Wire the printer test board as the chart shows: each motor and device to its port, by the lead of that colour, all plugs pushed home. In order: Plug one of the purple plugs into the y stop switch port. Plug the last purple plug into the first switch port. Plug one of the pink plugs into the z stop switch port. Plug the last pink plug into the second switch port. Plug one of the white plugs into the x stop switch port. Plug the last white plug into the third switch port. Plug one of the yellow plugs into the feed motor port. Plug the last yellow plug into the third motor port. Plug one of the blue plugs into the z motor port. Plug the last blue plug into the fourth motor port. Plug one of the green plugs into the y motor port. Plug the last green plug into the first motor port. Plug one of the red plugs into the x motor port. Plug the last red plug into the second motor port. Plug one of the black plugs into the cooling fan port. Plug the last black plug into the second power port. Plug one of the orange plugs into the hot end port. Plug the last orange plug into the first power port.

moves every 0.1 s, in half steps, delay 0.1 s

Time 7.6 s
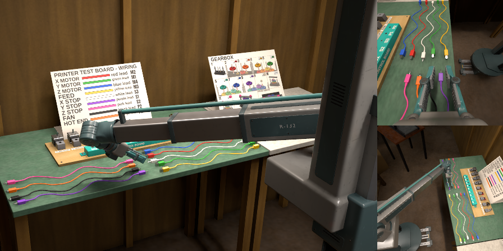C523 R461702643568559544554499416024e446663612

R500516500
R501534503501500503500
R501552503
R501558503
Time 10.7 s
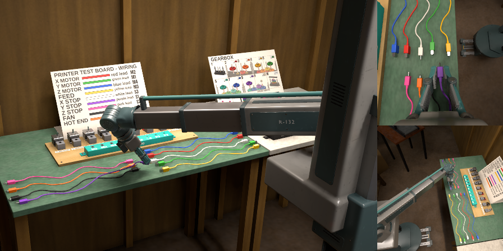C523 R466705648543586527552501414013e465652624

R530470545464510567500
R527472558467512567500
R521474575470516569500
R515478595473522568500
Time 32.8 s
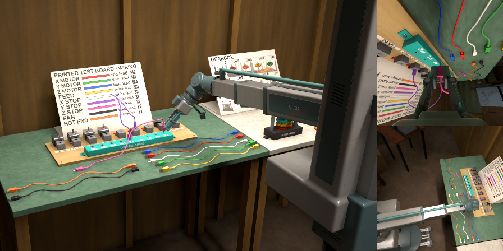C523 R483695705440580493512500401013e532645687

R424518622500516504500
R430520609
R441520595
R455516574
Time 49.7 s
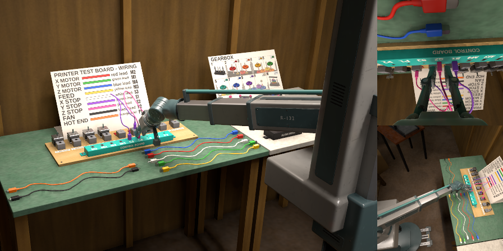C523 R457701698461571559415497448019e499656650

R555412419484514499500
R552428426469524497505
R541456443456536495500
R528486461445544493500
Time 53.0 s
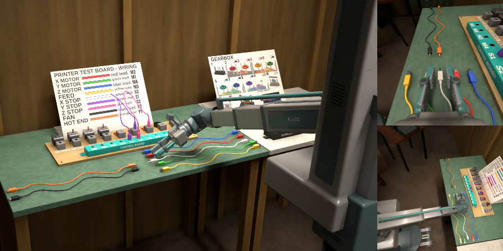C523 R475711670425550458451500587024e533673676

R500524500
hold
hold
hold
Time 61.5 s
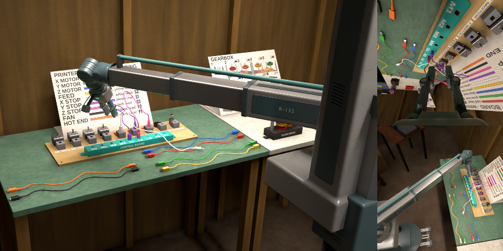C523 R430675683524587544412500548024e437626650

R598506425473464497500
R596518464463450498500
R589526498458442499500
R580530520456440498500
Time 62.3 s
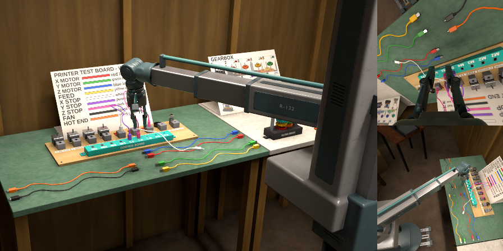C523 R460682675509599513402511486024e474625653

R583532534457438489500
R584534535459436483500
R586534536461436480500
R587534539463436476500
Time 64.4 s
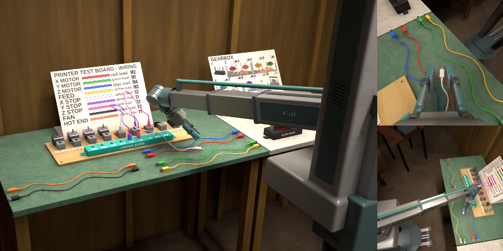C523 R514704700571570497496500400024e491658685

R500550496500506504500
R500544500
R500536500
R500524500
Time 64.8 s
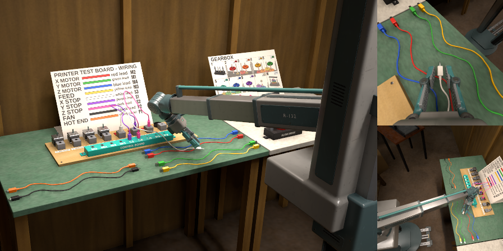C523 R514713700569572494492500400024e492665686

hold
hold
hold
R500500500500500500476
hold
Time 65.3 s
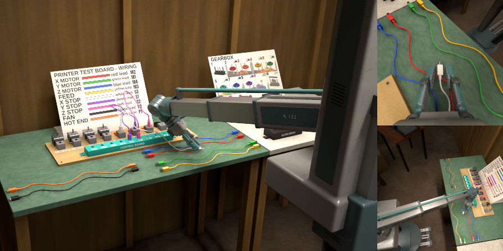C523 R514715700569572494492500400024e492668686

hold
hold
hold
hold
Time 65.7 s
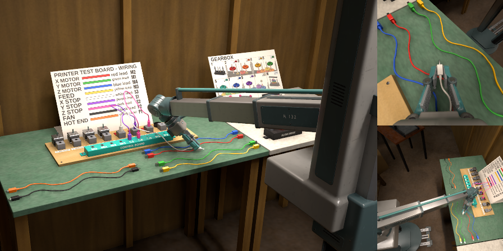C523 R514715700569572494492500400013e492668686

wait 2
R498478499502502501500
R491456492502506504500
R471442467507522514500
R448444441513542525500
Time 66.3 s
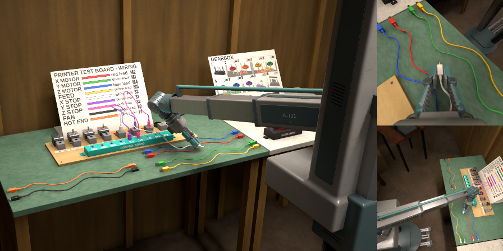C523 R513710699568573494490501401013e492665686

R430448420516556531500
R420452413518562535500
R417454411518564538500
R417456414520564539500
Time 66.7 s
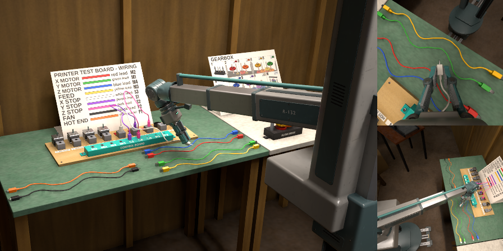C523 R501701686549585483458506409013e491651680

R421460426522560543500
R426466445529554544500
R437476476538542548500
R447484504547532549500
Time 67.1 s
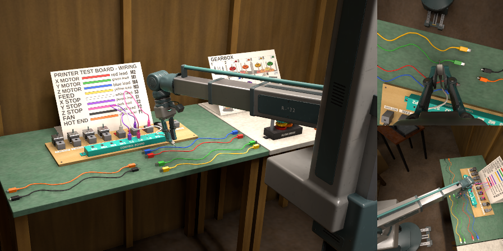C523 R487694674520597485428504430013e494638668

R456494529556522550500
R460498543560518548500
R464500553562514547500
R466502561562512547500
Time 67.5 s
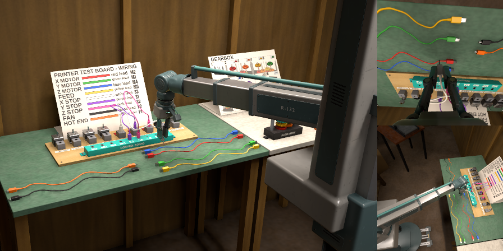C523 R479693678491598516418502443013e503635655

R461508572564510548500
R454514582561508546500
R448524588549504538500
R447528590536502530500
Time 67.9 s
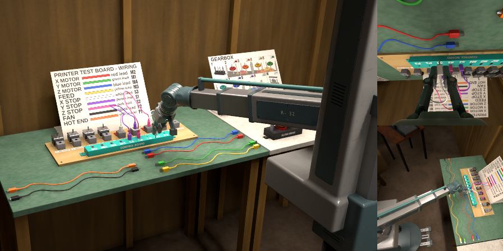C523 R473695691469580550414499448013e510643648

R453526577521500518500
R465518558
R480510535
R492504516
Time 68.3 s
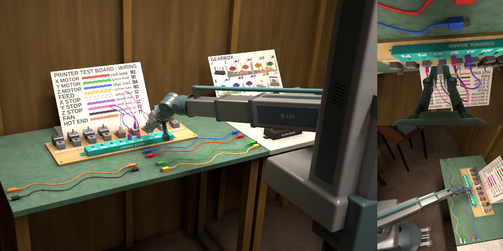C523 R465699704461570560414496448013e507654654

hold
hold
hold
R501508498
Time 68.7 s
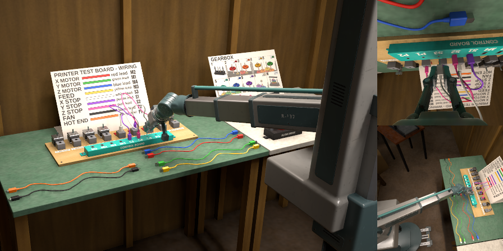C523 R464699705461570560414496448013e506654656

R502516497
R501520498
R501518498
R500510500
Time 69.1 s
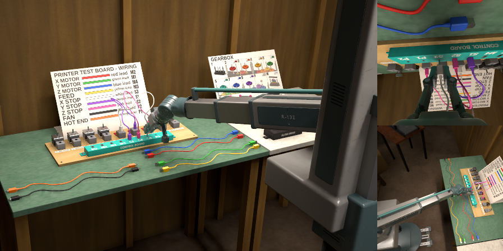C523 R465702704461570560414496448013e506656655

R500506500500500500500
hold
hold
R500510500
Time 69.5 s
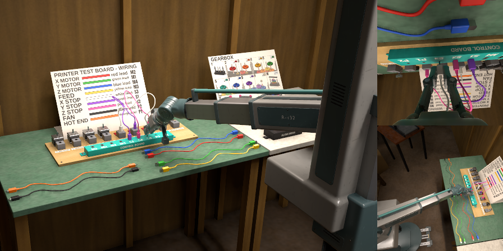C523 R465703705461569560414496448013e506657655

R500518500
R500526500
R498526499
R498524499
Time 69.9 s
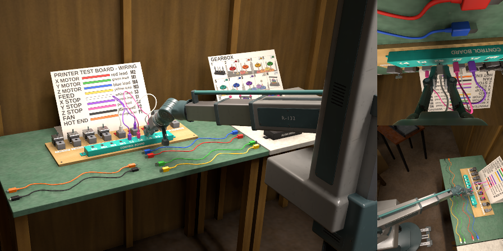C523 R465704704460568561415496448013e506659655

hold
R500508500
R500502500
R500498500
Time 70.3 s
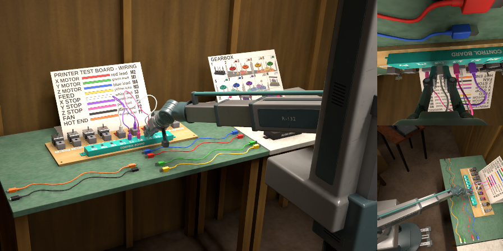C523 R465705705460568561414496448013e506660655

R500496500
hold
hold
R498496499502500501515
R498496499502500501508
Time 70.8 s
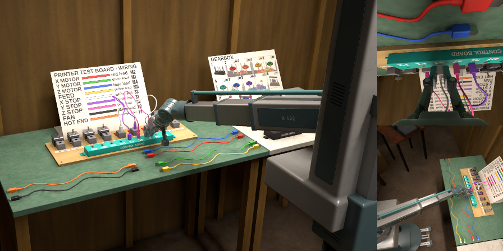C523 R465705705461570560414496448013e506659655

hold
hold
R506494494
R514482483
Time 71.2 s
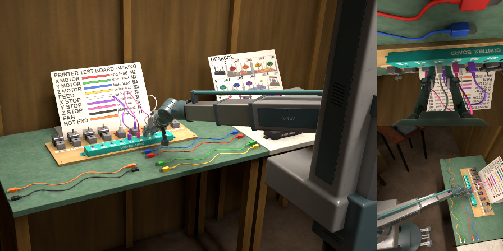C523 R465704704461569561414496448021e506659655

R525458464
R537436443
R547418426496504500500
R556412412487510499500
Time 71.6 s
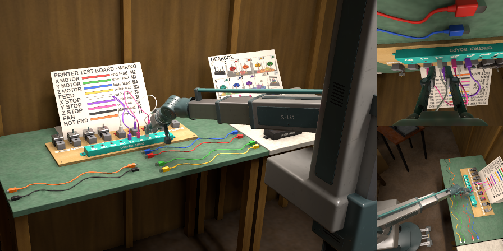C523 R468698699461569560414496448021e510654650

R553426413473520497503
R545454422457532494500
R534484439444540491500
R521504452439544492500
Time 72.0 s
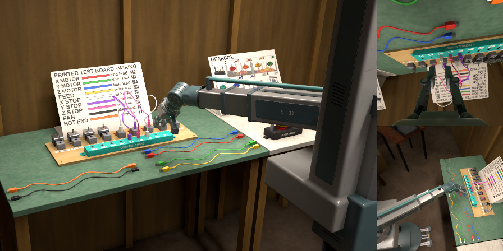C523 R478685684468578554409491459023e516638639

R516514460437546491500
R514520464437548491500
R513520465436548492500
R511522464434546496500
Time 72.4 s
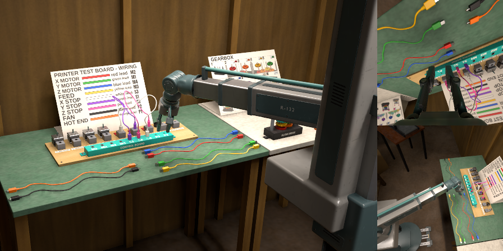C523 R481687676484594529402486489024e511631645

R511524464433546500500
R511526464435546506500
R509528463436546511500
R509526463437546517500
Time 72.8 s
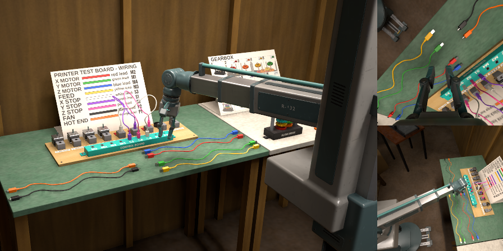C523 R484691669487599494403489522024e510632657

R508526462439546521500
R509528463442546527500
R509528463446548532500
R509528463449548536500
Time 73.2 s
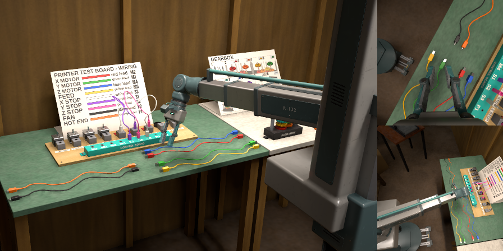C523 R485695663470589465415492552024e520641665

R509526463450546537500
R509526468453544536500
R508522472460540533500
R507518478468532524500
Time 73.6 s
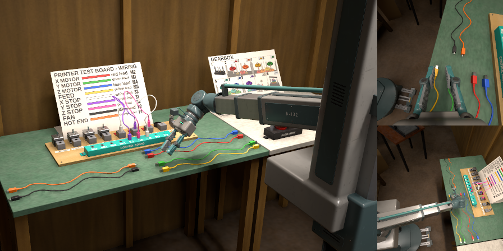C523 R487700656441566453435495576024e536656664

R504510486479520518500
R502506494490510508500
hold
hold
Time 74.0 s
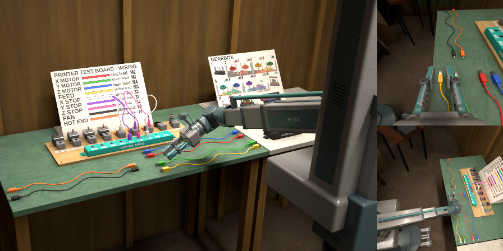C523 R487702653427550455447500585024e544665661

R501500498500500500500
hold
hold
hold
R500516500
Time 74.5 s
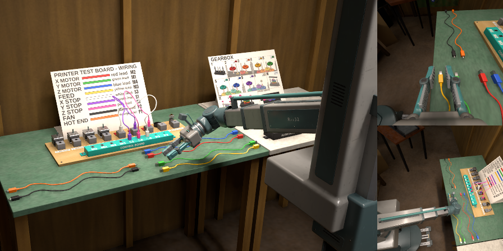C523 R488702653426550455448500585024e544666660

R498534499
R498552499
R498556499500498500500
R501550498
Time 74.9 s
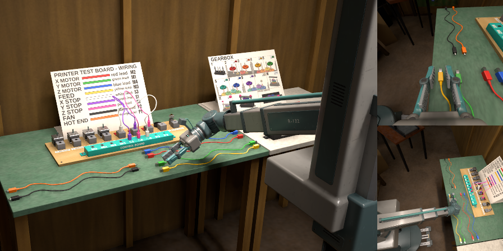C523 R487709653426550455448500585024e544670660

R503540499
R502524501500500500500
hold
hold
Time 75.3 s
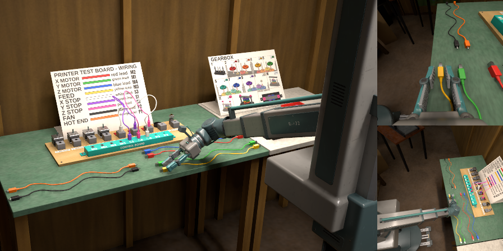C523 R488715653427550454447500585024e544676661

hold
R500500500500500500476
hold
hold
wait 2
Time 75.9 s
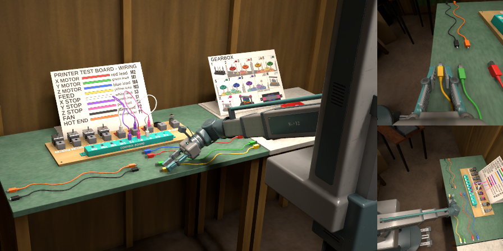C523 R488715653426550454447500585015e544677661

hold
hold
hold
R497478498502500497500
R493458496506498490500
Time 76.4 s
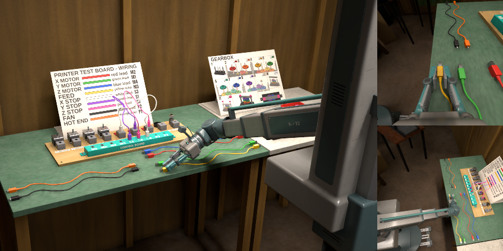C523 R488715653427550454447500585013e544677661

R480450490519494474500
R468458487530490460500
R458466485540488449500
R453468484544488445500
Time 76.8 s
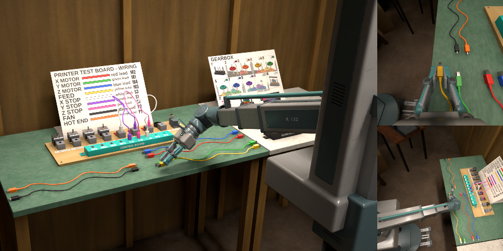C523 R484707651438567459443499582013e537664658

R453468484546486444500
R451468488547484445500
R447470494549478446500
R442472501550474451500
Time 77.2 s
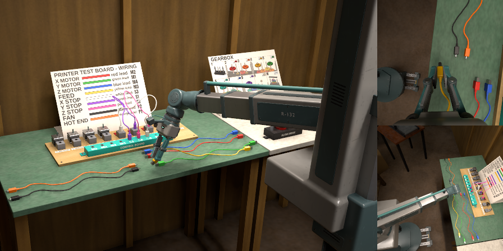C523 R475702648469592477435497576013e516647648

R436476511551466457500
R429480521550460466500
R425486532549452472500
R422488540546446477500
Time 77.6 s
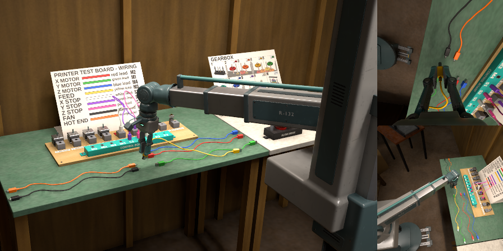C523 R464698651495600503420494559013e491639638

R422490545543442480500
R420490546541440484500
R421492549540438485500
R422492555539438487500
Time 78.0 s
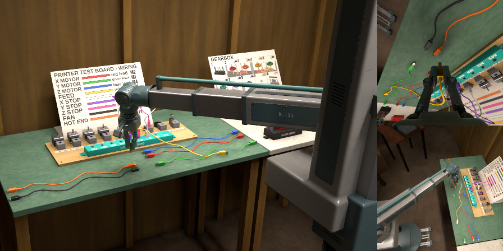C523 R450696659501596529404494526013e473639632

R423494565535434489500
R426496579529432492500
R432502594519430496500
R440506609511430498500
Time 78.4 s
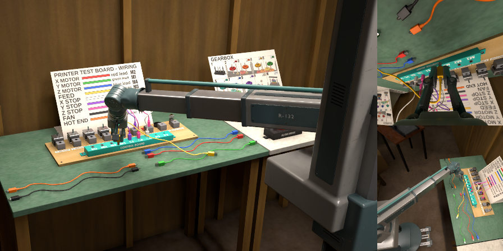C523 R436695671492588547401499485013e464642633

R444512621504440500500
R448516630502454501500
R452518624502472501500
R459520609
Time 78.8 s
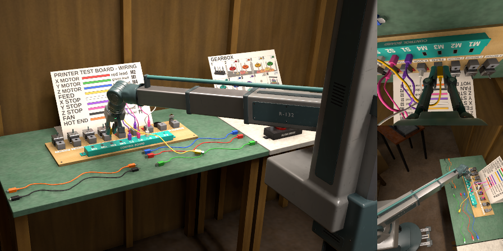C523 R426697692477587544412500452013e462644652

R469516582
R480512561500500500500
R488506533
hold
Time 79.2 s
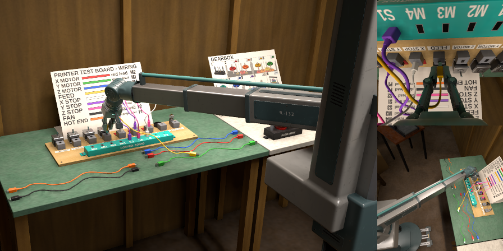C523 R421700706475587543414501449013e457647667

hold
hold
hold
R500508500
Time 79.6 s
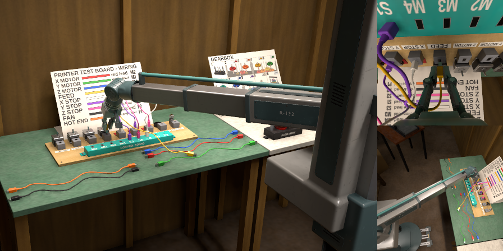C523 R421700707475587543414500450013e456648669

R502514501
R502520501
R502518501
hold
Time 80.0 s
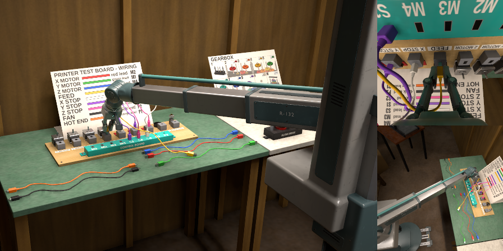C523 R421703707475587543414500450013e456649669

R500506500
hold
hold
R500512500
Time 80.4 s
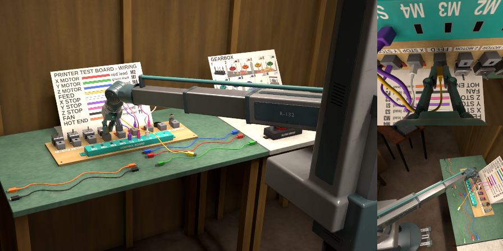C523 R421703707475586544414500450013e456650669

R500520500
R500526500
R500528500
R499528502
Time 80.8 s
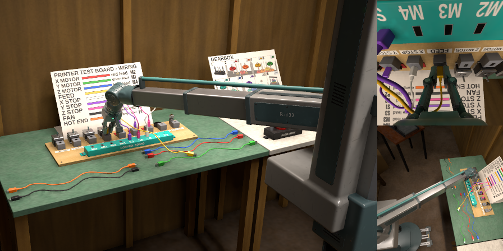C523 R421705707475586544414500450013e456652669

R499518502
R499512502
R499504502
R499500502
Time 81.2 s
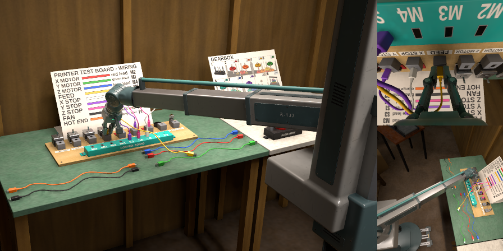C523 R421705707475586544414500450013e456653669

R499498502
hold
hold
R500498500500500500515
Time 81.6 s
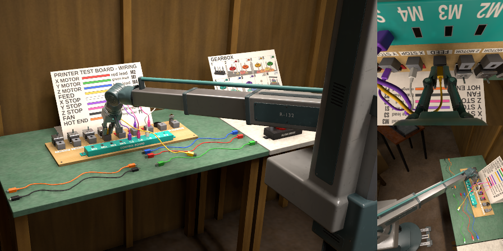C523 R421705707475587543414501450013e456652669

R500498500500500500508
hold
hold
hold
hold
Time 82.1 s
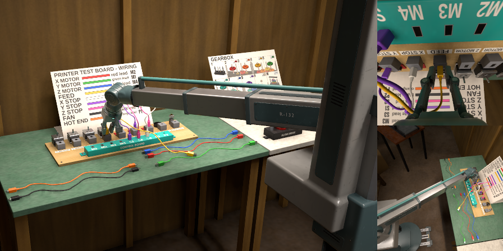C523 R421705707475587543414501450021e456652670

R502494497
R508478488
R513452475
R523420460
R532396442
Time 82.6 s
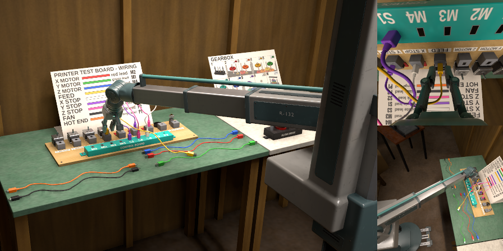C523 R422700705475587543414501450021e457649668

R542390423
R548398403500500500503
R554420385
R566446378495496497500
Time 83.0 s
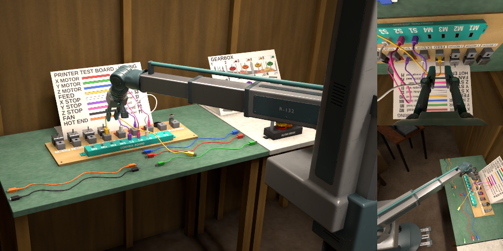C523 R430681691475587543414500450021e464633656

R586472384486488489500
R604498412476478478500
R617522454464468467500
R622540495456462458500
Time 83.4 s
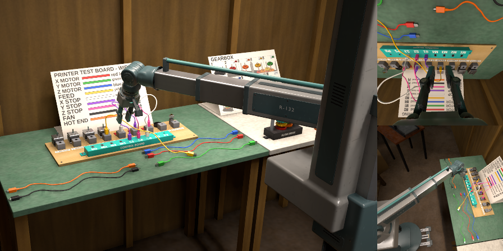C523 R445677672479592533418503443024e477625641

R624552522451458454500
R625556535451458450500
R627558539452456448500
R632558542456456446500
